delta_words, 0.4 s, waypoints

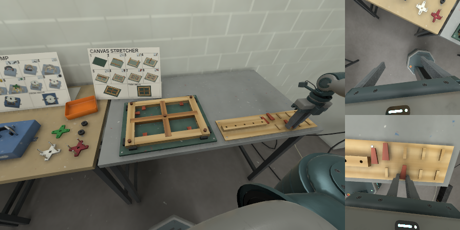R 611 548 453, 0 100 0, 100 0 9, 21. L -514 263 -2, 0 100 0, 75 0 66, 128. Base. Head -25 46. Camera 566, 0 72 69, 100 0 0

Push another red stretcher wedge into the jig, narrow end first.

R left 5 up 36 ccw 1 close 3 L right 0 B500500500
